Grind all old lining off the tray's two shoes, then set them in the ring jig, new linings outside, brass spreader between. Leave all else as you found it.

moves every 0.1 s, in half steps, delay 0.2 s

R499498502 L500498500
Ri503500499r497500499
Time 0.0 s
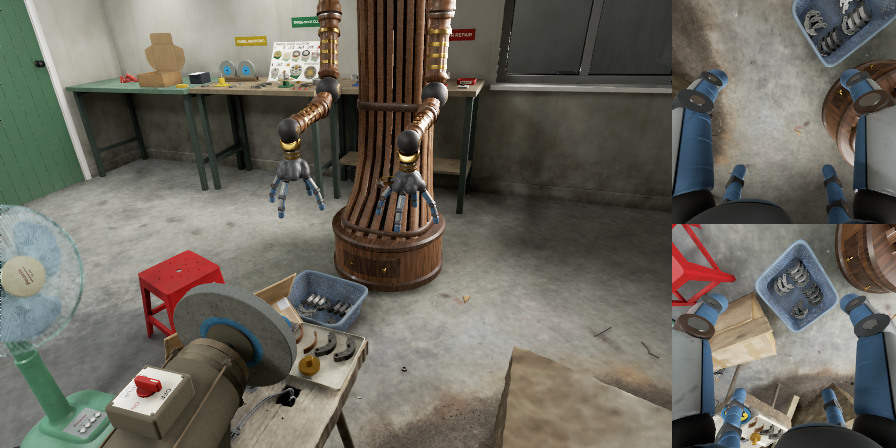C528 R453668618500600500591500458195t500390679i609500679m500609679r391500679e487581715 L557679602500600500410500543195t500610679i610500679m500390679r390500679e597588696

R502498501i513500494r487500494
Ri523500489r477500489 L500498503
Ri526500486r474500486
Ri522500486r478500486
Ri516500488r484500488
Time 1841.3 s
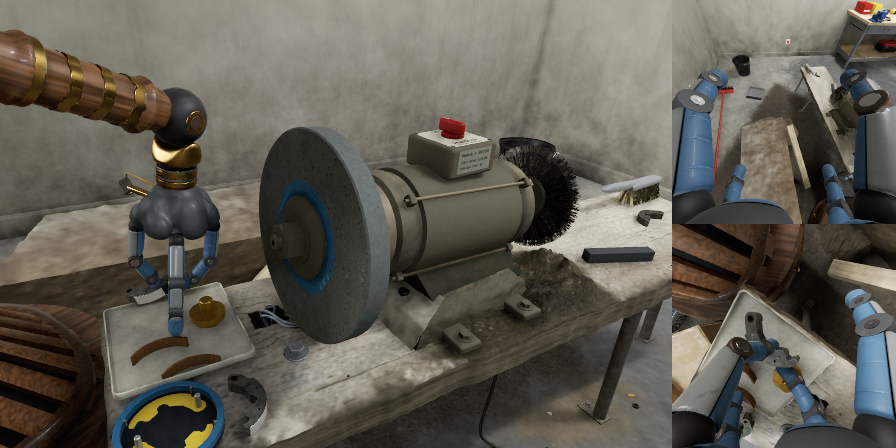C526 R438617410487599496594514532010t500476682i616500677m491506670r385500677e400494338 L391447544584550522553434447195t500610679i610500679m500390679r390500679e266480485

Rt498524487
Rt498524487
R500502502t498524487
R500508502t498524487
R500514500t498524487
R500516500t498524487
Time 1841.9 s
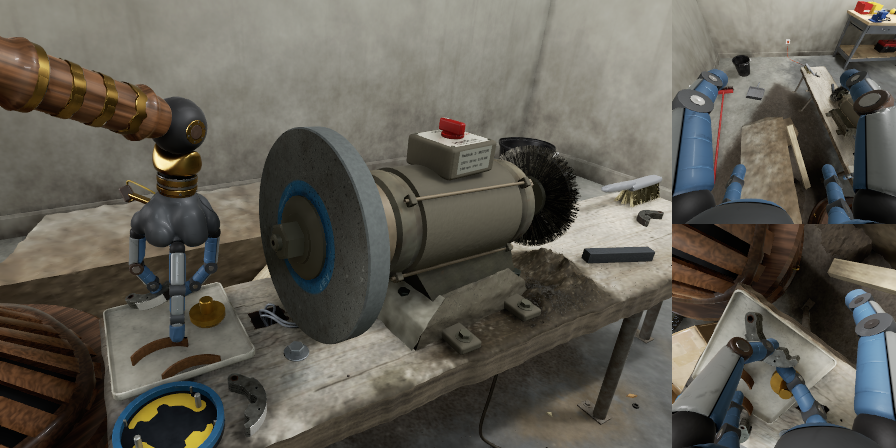C526 R438618410487599496594514532010t500476682i616500677m491506670r385500677e400494339 L391447544584550522553434447195t500610679i610500679m500390679r390500679e266480485

R500514502t498524487
R500508502500498502500t498524487
Rt498524487
R500500502500500500500t498524487
Rt498524487
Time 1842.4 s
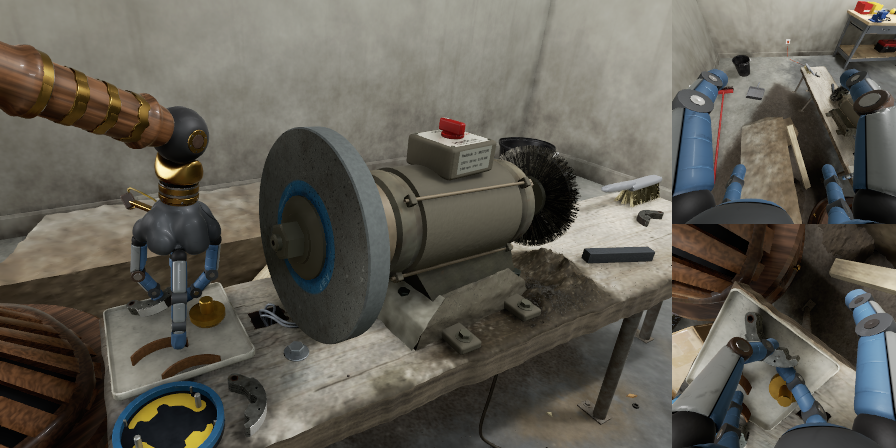C526 R438621409486599496593514533010t500476682i616500677m491506670r385500677e401495340 L391447544584550522553434447195t500610679i610500679m500390679r390500679e266480485

Rt498524487
R500502502t499517492m508483488
Rt500505498m503495497
Rt500499500m500501500
hold
Rt500498499m501502500
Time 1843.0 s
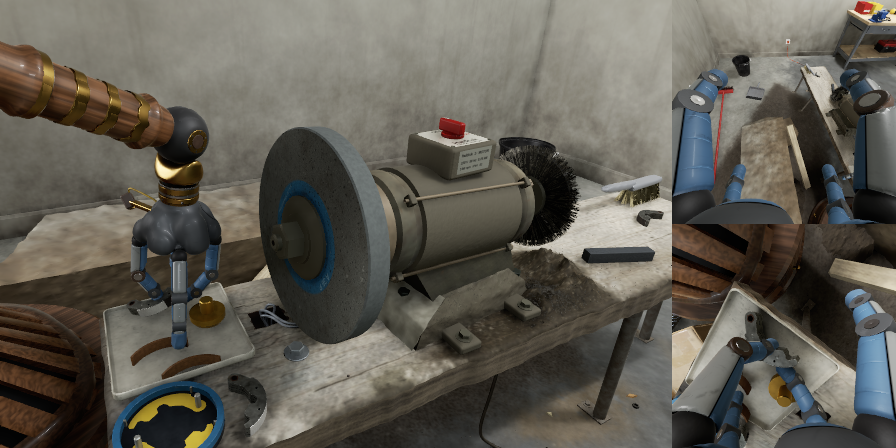C526 R438621409487599496593514533012t500475682i616500677m490507670r385500677e401495340 L391447544584550522553434447195t500610679i610500679m500390679r390500679e266480485

Rt500498499m502503500
hold
hold
Rm500500501
Rm500498500
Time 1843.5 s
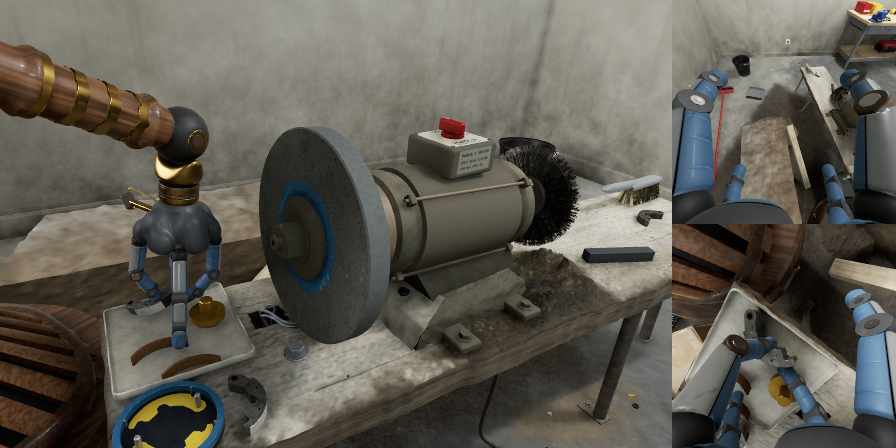C526 R438621409487599496593514533018t500472682i616500677m492510670r385500677e401495340 L391447544584550522553434447195t500610679i610500679m500390679r390500679e266480485

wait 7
Rm500499500
hold
hold
R496502500t500501500
R490502501
R488500501
R490500501
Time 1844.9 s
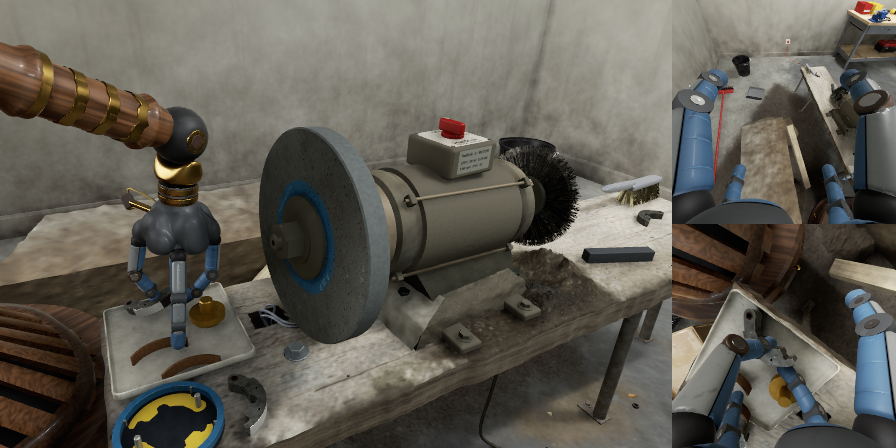C526 R437621409487599496593514533016t500472682i616500677m491508670r385500677e401494340 L391447544584550522553434447195t500610679i610500679m500390679r390500679e266480485

R490502501
R490502501m500499499
hold
hold
hold
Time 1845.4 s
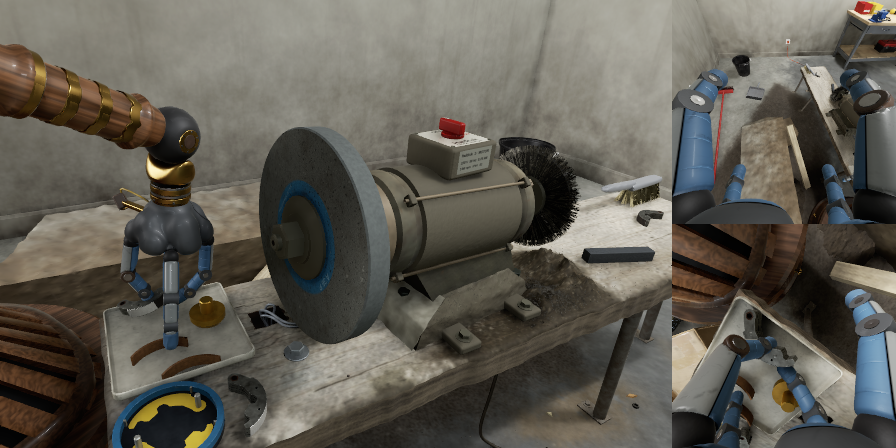C526 R435621409487599496593514533016t500472682i616500677m491508670r385500677e400494339 L391447544584550522553434447195t500610679i610500679m500390679r390500679e266480485

R498500502500502500500
R498500502500504500500
R498502502498506500500m501499500
R498502502498508500500
R498500504
hold
R498502502500502502500t500501499
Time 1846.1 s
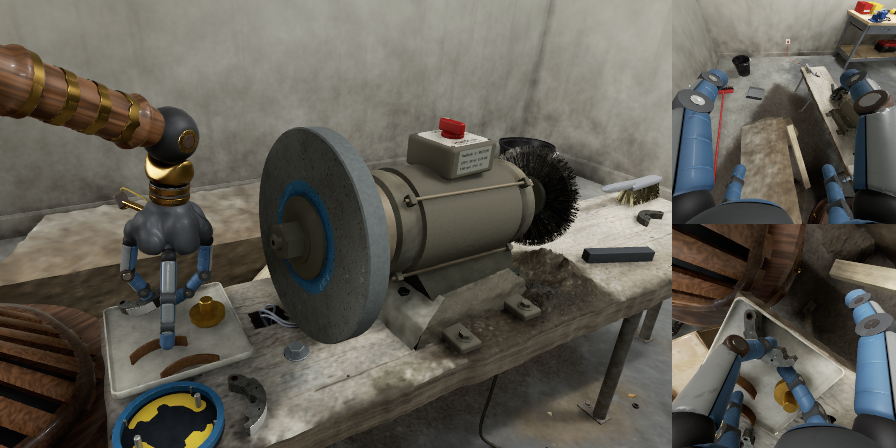C526 R435621409487599496595514528015t500472682i616500677m491508670r385500677e400494339 L391447544584550522553434447195t500610679i610500679m500390679r390500679e266480485

hold
hold
R500500502
R502498500
R504492496
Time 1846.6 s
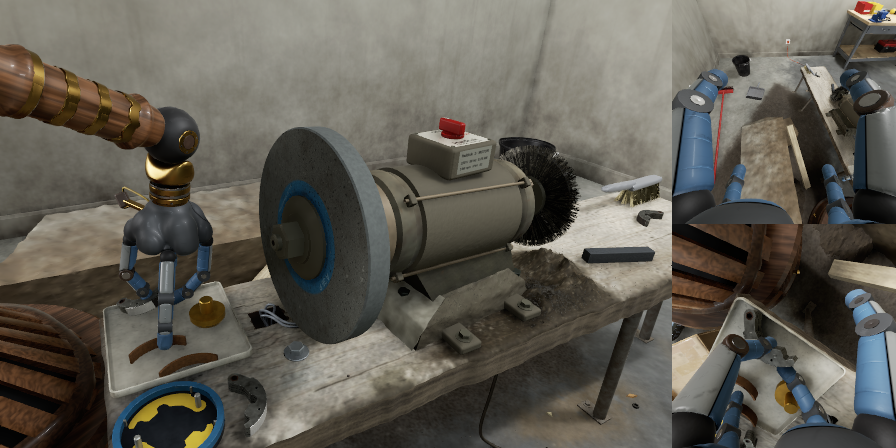C526 R434621409486599496595514528015t500472682i616500677m491508670r385500677e400494339 L391447544584550522553434447195t500610679i610500679m500390679r390500679e266480485

R506486494502500496500
R508482493503500488500m501500500
R510480495505500484500
R510478499505500484500
R506482502503500488500
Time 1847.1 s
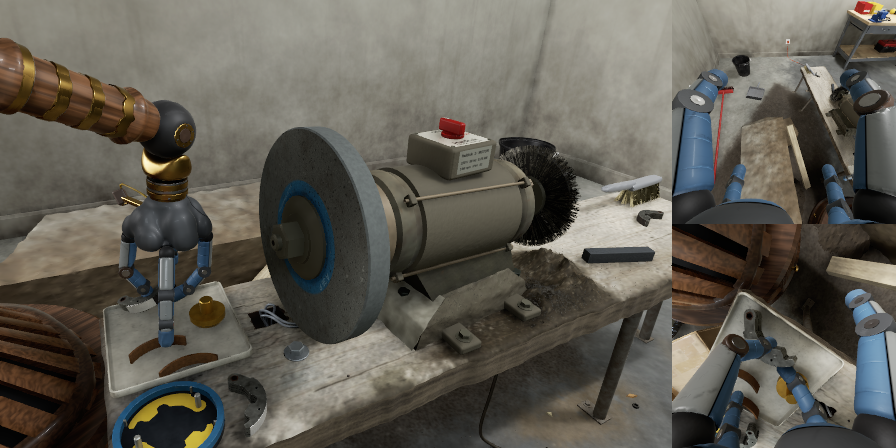C526 R436617408492600498596508528016t500472682i616500677m491508670r385500677e398492333 L391447544584550522553434447195t500610679i610500679m500390679r390500679e266480485

R502492500502500494500m501500499
hold
hold
Rt500501500
Rt500491498i497500500m500507500
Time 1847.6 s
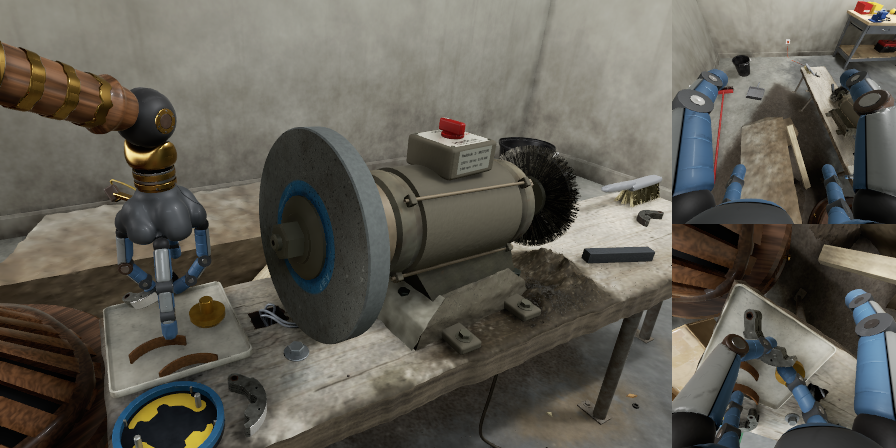C526 R438614408500600500596500528016t500472681i616500677m491508670r385500677e397491329 L391447544584550522553434447195t500610679i610500679m500390679r390500679e266480485

Ri484500506
Rt500491498i484500506m500507500
Rt500490498i484500505m500507500
Rt500489498i483500504m500508501
Rt500490499i483500504m500509502
Rt500497500i483500503m500510503
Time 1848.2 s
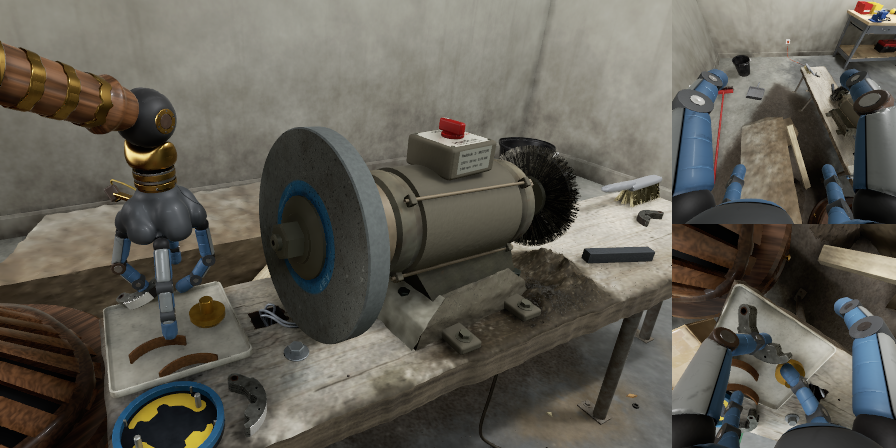C526 R438614408500600501596500528038t500459679i598500683m492516669r385500677e397491329 L391447544584550522553434447195t500610679i610500679m500390679r390500679e266480485

Ri483500502m500509503
Ri483500501
Ri483500500
Ri485500500
Ri488500499
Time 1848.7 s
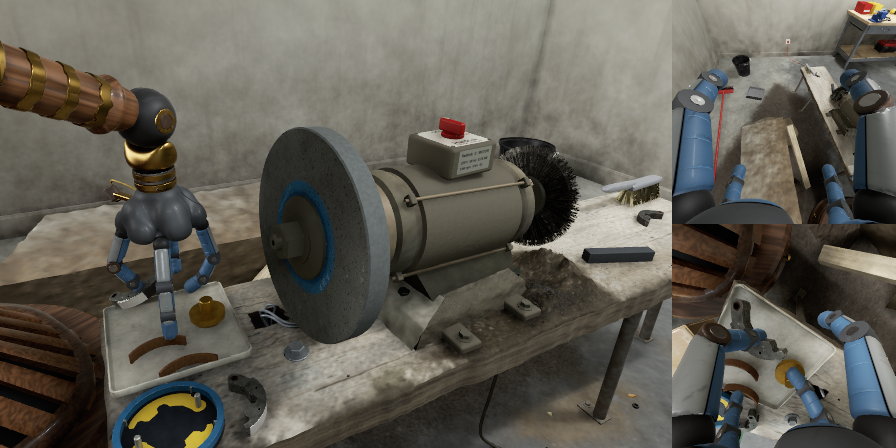C526 R438614408500600501596500528056t500453679i573500687m491529673r385500677e397491329 L391447544584550522553434447195t500610679i610500679m500390679r390500679e266480485

Ri491500499
Rt500499499i493500498m509493501
Ri495500498
Ri495500498
Ri495500498m502495501
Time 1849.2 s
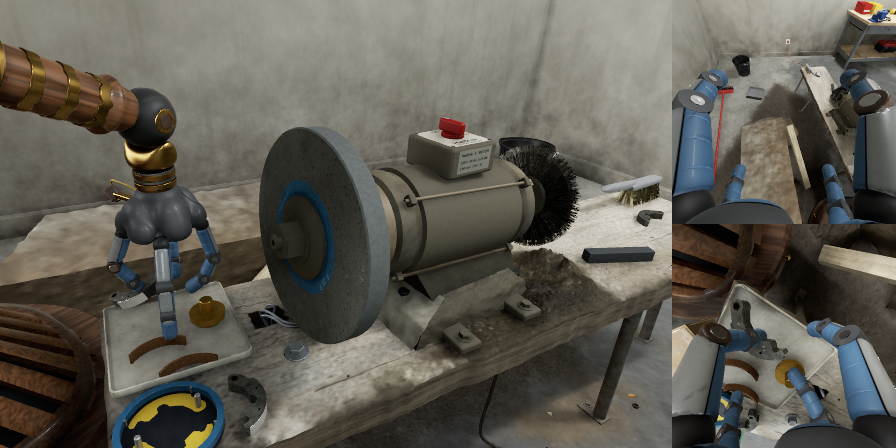C526 R438614408500600501596500528054t500453678i556500685m496527674r385500677e397491329 L391447544584550522553434447195t500610679i610500679m500390679r390500679e266480485

Ri495500498
Ri495500498m500499502
Ri496500498m500502503
Ri496500497m500503503
Ri496500497m500503503
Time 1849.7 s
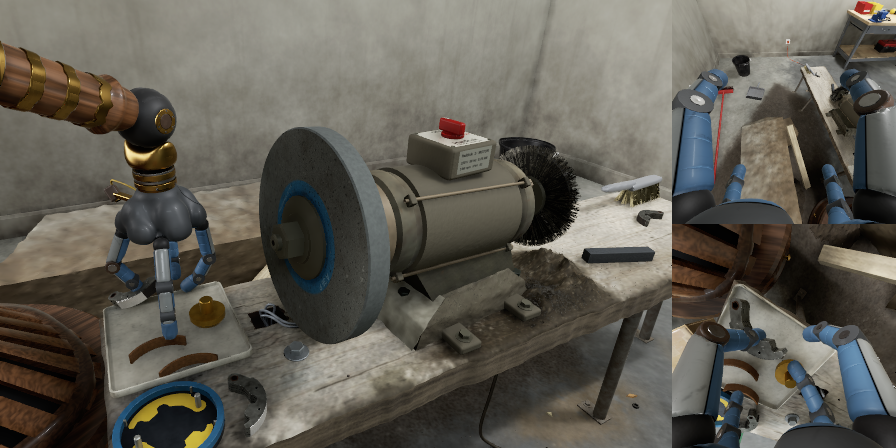C526 R438614408500600501596500528052t500452678i546500680m500524678r385500677e397491329 L391447544584550522553434447195t500610679i610500679m500390679r390500679e266480485

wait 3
Rt500498500r492500495
Rt500499500r491500495
Rt500499500r489500494
Rr489500493
Rr490500493
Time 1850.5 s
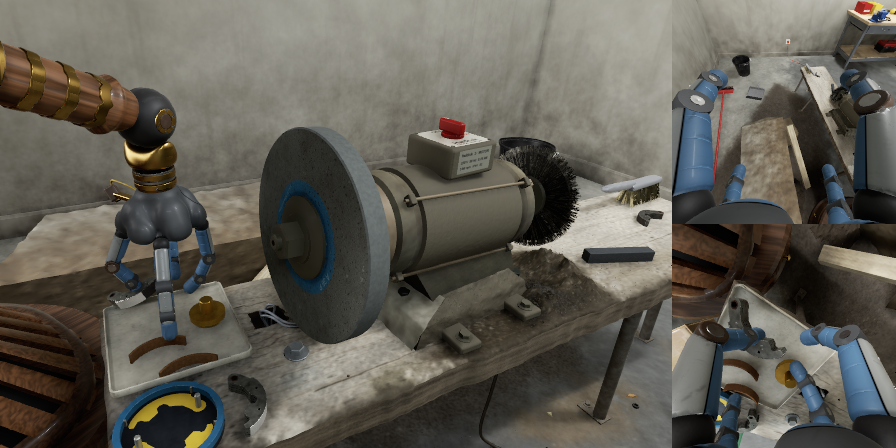C526 R438614408500600501596500528055t500451678i545500679m500525679r377500673e397491329 L391447544584550522553434447195t500610679i610500679m500390679r390500679e266480485

Rr491500493
Rr490500493
Rr492500494
hold
hold
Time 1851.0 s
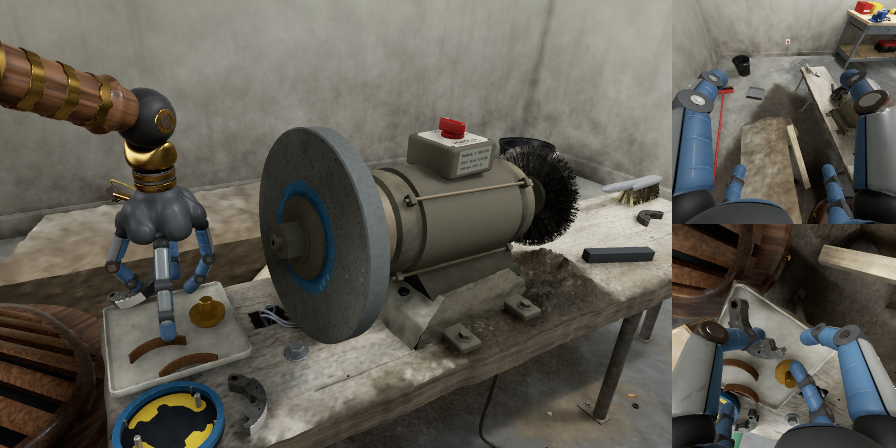C526 R438614408500600501596500528055t500451678i545500679m500525679r362500663e397491329 L391447544584550522553434447195t500610679i610500679m500390679r390500679e266480485

R500502498500484500500
R500502494500466500500
R497502492498460500500e524492478
R497502492498460500500e526490478
R499504492500460500500
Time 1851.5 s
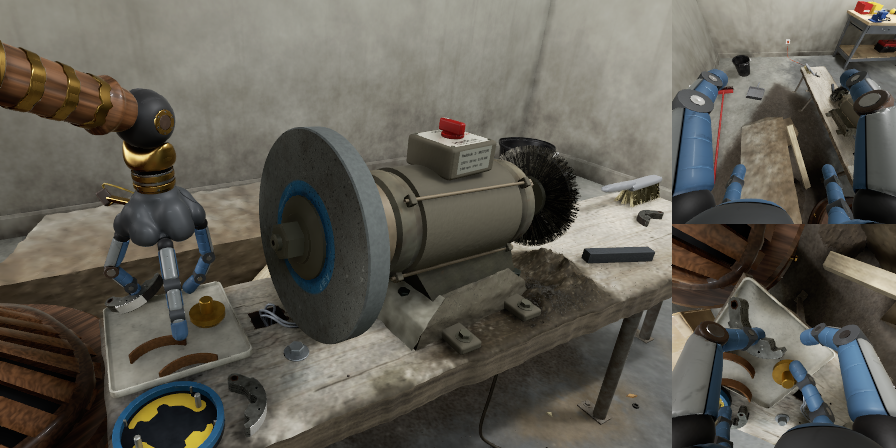C526 R437615407500600500588500547055t500451678i545500679m500525679r360500661e400491327 L391447544584550522553434447195t500610679i610500679m500390679r390500679e266480485

R497504492500460500500
R497502492498460500500
R497502492498462500500
R497506492500464500500
R498512494500468500500
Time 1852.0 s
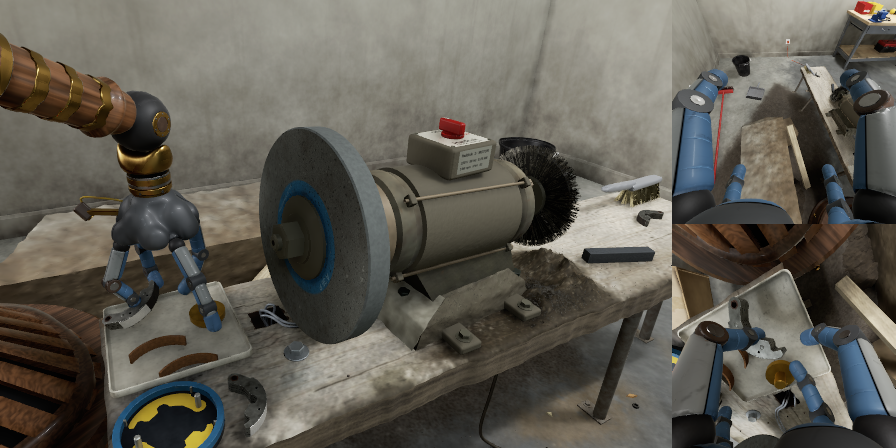C526 R437615404501600500565500576055t500451678i545500679m500525679r360500661e406489324 L391447544584550522553434447195t500610679i610500679m500390679r390500679e266480485

R500516496498482500500
R500518500
R500512502
hold
hold
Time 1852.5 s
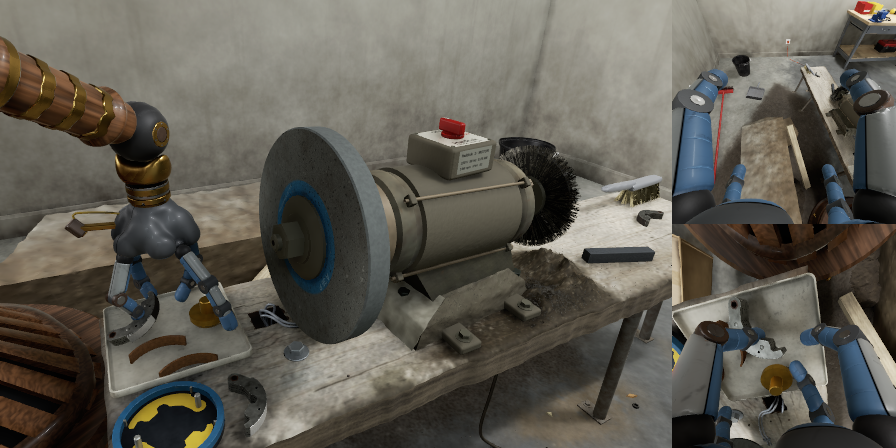C526 R437619403501600500553500585055t500450678i545500679m500525679r360500661e409489324 L391447544584550522553434447195t500610679i610500679m500390679r390500679e266480485

R498502502
R498504502
R500504502
R500506500
R500506500500500502500
R498506502
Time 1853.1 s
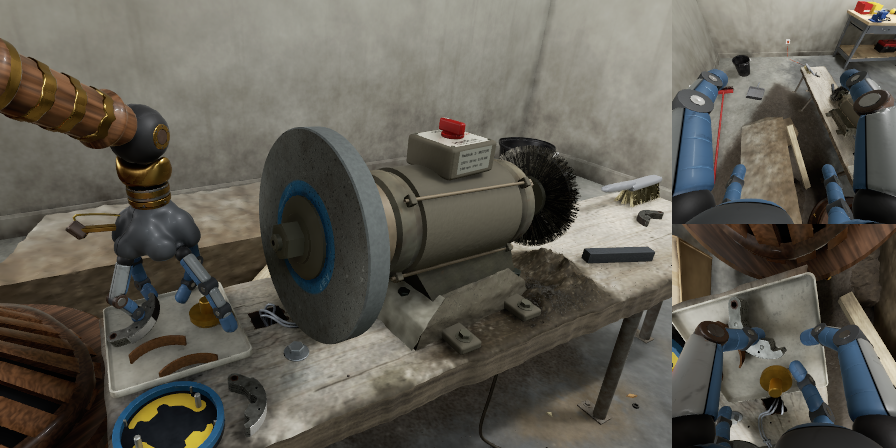C526 R437619403501600500553500585055t500450678i545500679m500525679r360500661e408489324 L391447544584550522553434447195t500610679i610500679m500390679r390500679e266480485

R498504502
R498504502
R500506500
R500506500
R500508500
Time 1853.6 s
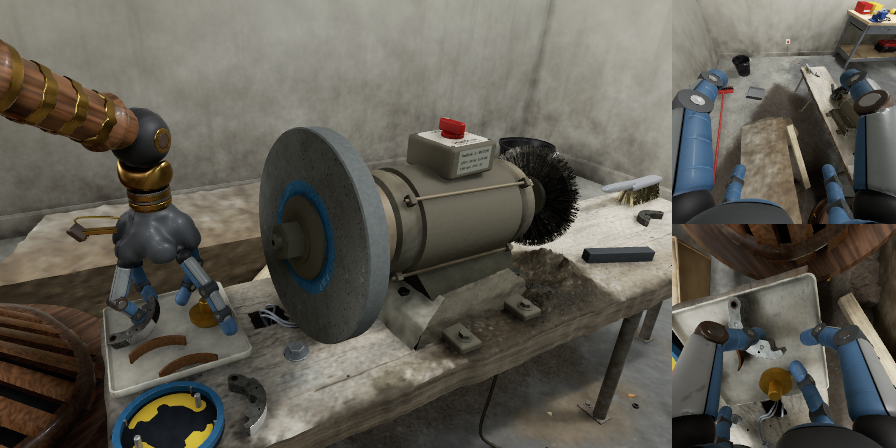C526 R437620403500600500553500585055t500450678i545500679m500525679r360500661e408489325 L391447544584550522553434447195t500610679i610500679m500390679r390500679e266480485

R500508500
R498510500
R498510500
R498512498
R500512498
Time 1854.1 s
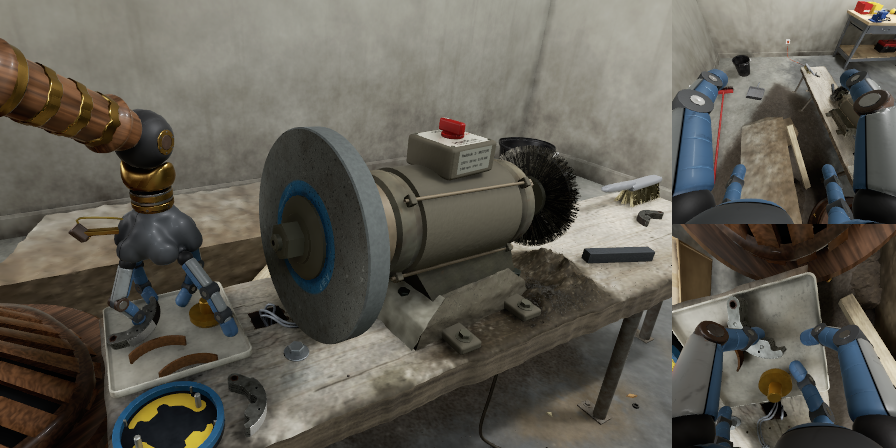C526 R436621403499600499553502585055t500450678i545500679m500525679r360500661e409490326 L391447544584550522553434447195t500610679i610500679m500390679r390500679e266480485

R500512500
R500512500504500498500
Rt500501500
hold
hold
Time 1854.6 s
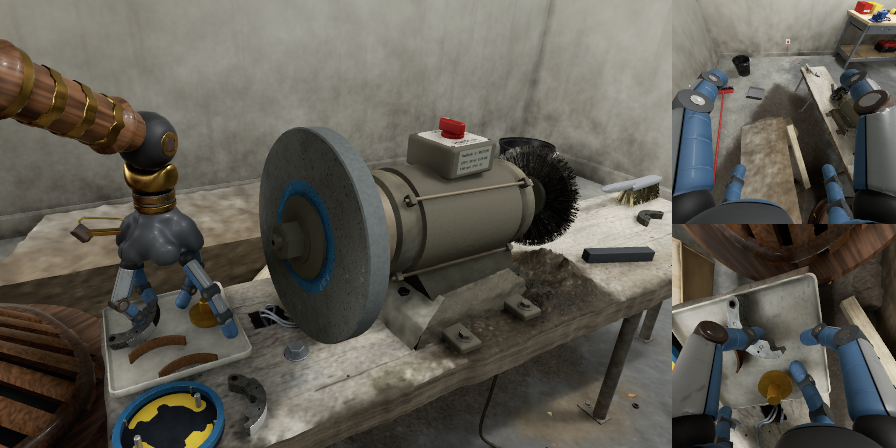C526 R436622403497600498552503585056t500449678i545500679m500525679r360500661e409490328 L391447544584550522553434447195t500610679i610500679m500390679r390500679e266480485

R498500498506500494500e504490474
R498490498507500491500
R500484500509500491500
R500482500
hold
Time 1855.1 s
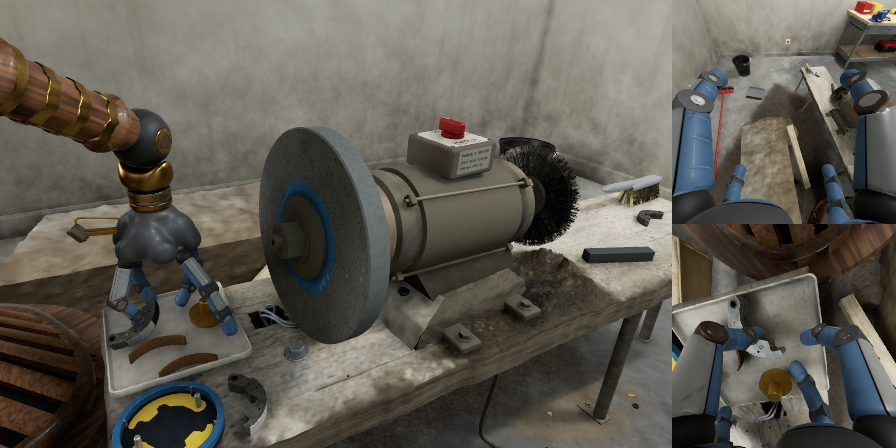C526 R436620403501600501552499585055t500450679i545500679m500525679r360500661e409489324 L391447544584550522553434447195t500610679i610500679m500390679r390500679e266480485

R500498502
hold
hold
R498500500t500506499i584500492m500490496r495500498
R498498498t500515495i594500485m500478488r497500499
R496498498t500524490i574500485m500467478r502500502
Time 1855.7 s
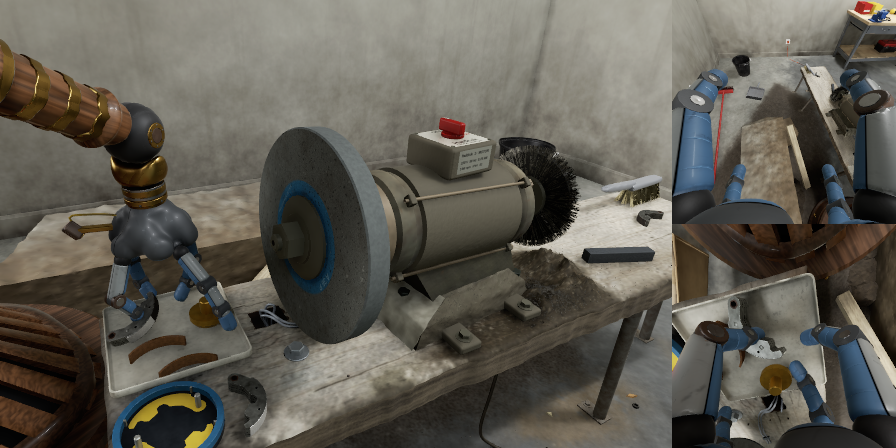C526 R436618403502600502552497585053t500451678i558500683m500524679r358500660e409488322 L391447544584550522553434447195t500610679i610500679m500390679r390500679e266480485

R496500498t500522490i520500491m500471479r508500506
R496500498498500502500t500513494i494500503m500484488r508500506
R496500498t500501500m500497499r508500506
R496500498498500500500t500495503i492500504m500501502r508500505
R496500498498500500500t500493504i493500504m500505505r508500505
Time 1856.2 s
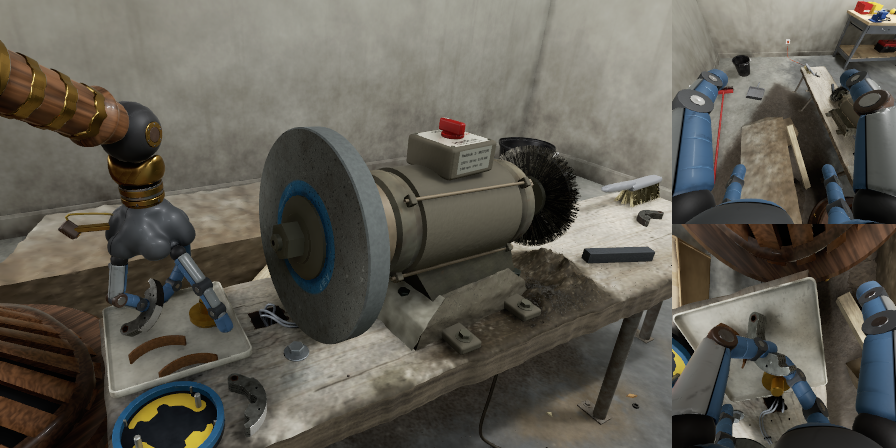C526 R435618402501600502552498585002t500474670i624500673m500496662r364500665e409488321 L391447544584550522553434447195t500610679i610500679m500390679r390500679e266480485

R494506500t500491504i493500503m500511508r508500505
R494506498500500500500t500498502i497500502m500507502r507500504
R494506496t500504498m500497494r507500504
R494504496500502500500t500507497i499500500m500487489r507500504
Rm500495495r506500503
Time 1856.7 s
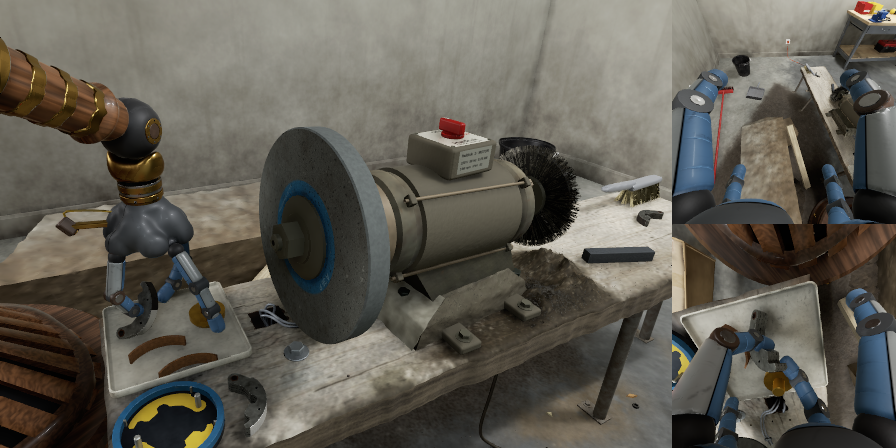C526 R434617401500600500552500585013t500470672i617500676m500503666r375500672e409487321 L391447544584550522553434447195t500610679i610500679m500390679r390500679e266480485

Rt500503499i499500500m500500499r506500503
Rm500498501r505500503
Rm500503502
hold
Rm500503500
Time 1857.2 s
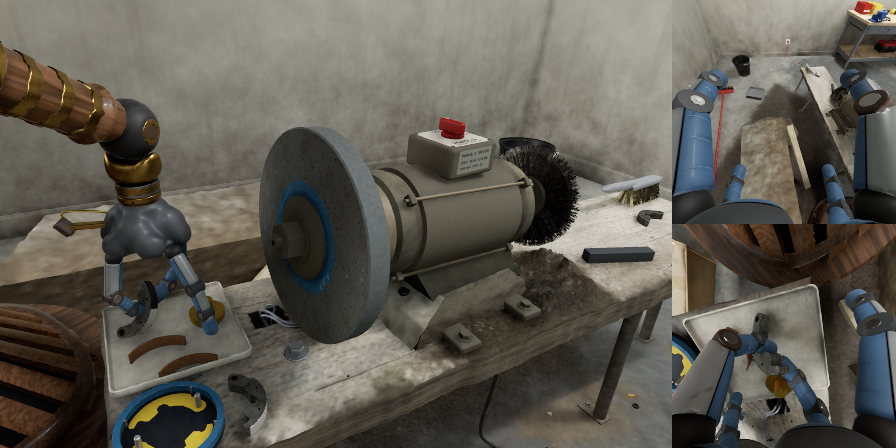C526 R434617400500600500553500585003t500473671i616500677m500496662r383500676e409487321 L391447544584550522553434447195t500610679i610500679m500390679r390500679e266480485

Ri496500501
Rt500501500i484500506
Ri484500506
Ri484500505
Ri483500504
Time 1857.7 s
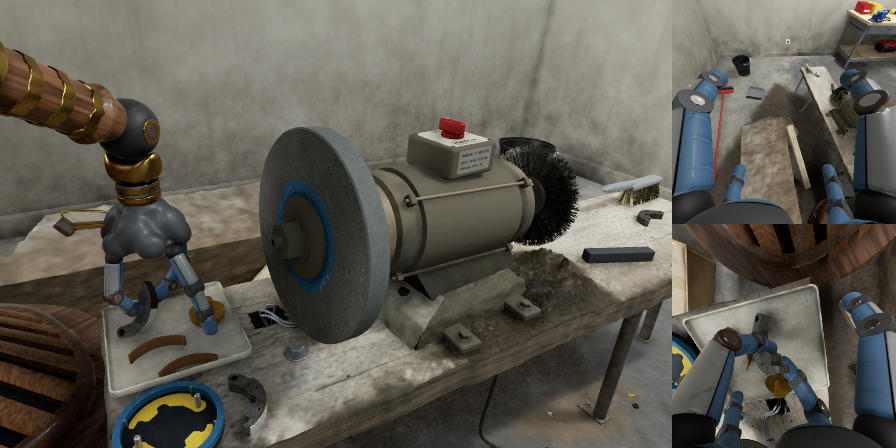C526 R434617400500600500553500585005t500474672i605500681m500499662r384500677e409487321 L391447544584550522553434447195t500610679i610500679m500390679r390500679e266480485

Ri483500504
Ri483500503
Ri483500502
Ri483500501
Ri483500500
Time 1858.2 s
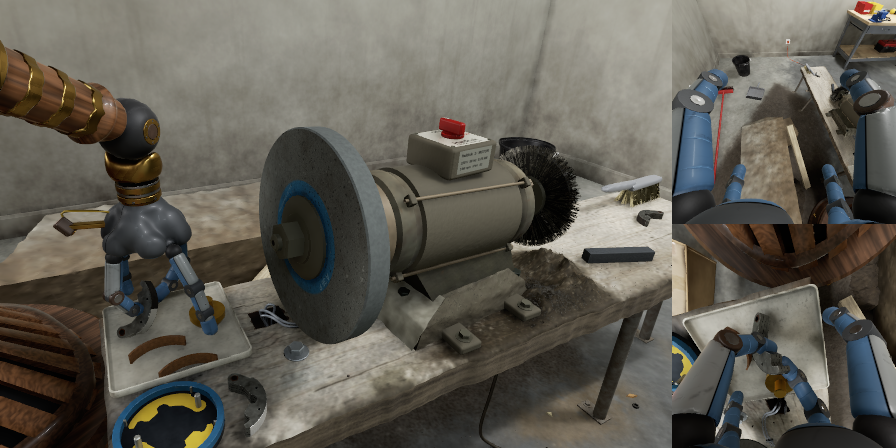C526 R434617401500600500553500585005t500474672i581500686m500499662r384500677e409487321 L391447544584550522553434447195t500610679i610500679m500390679r390500679e266480485

Ri483500500
Ri484500499
Ri487500498
hold
Ri494500498m500498499
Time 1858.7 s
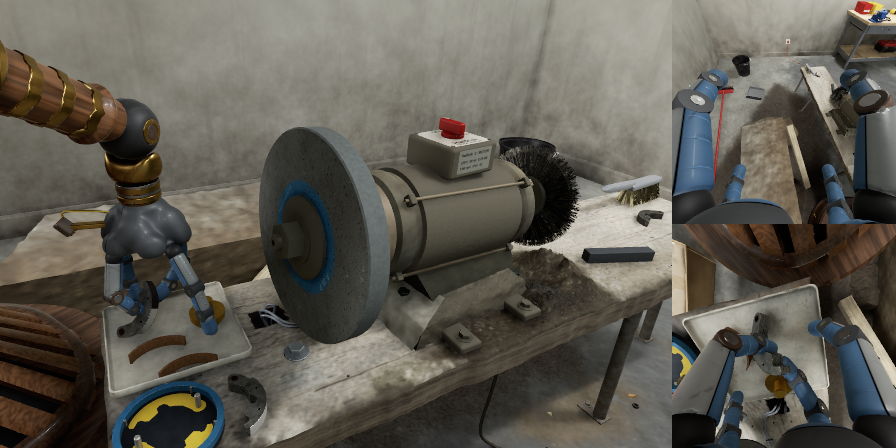C526 R434617401500600500553500585006t500474672i556500685m500500662r384500677e409487321 L391447544584550522553434447195t500610679i610500679m500390679r390500679e266480485

Ri494500498m500496497
Rt500500501i495500498
Ri495500498
Ri496500497
Ri496500497
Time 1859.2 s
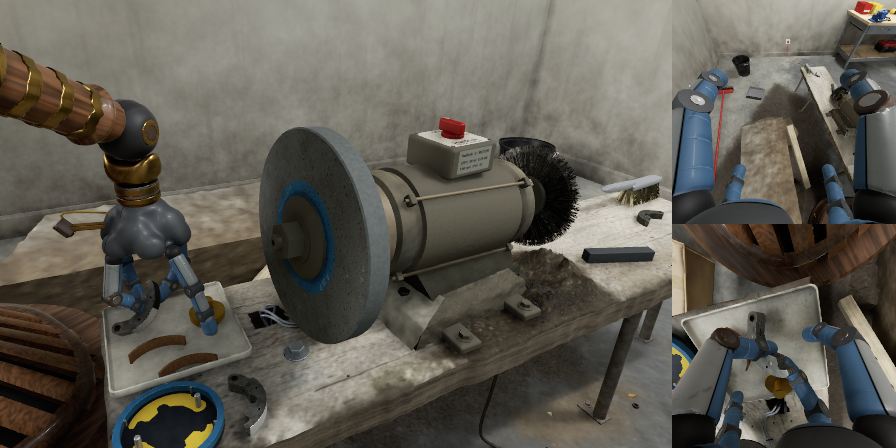C526 R434617401500600500553499585007t500474672i547500682m500501664r384500677e408487320 L391447544584550522553434447195t500610679i610500679m500390679r390500679e266480485

Ri496500497
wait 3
Rm500512507r494500496
Rm500507501r492500495
Rm500507501r491500495
Rm500507500r490500494
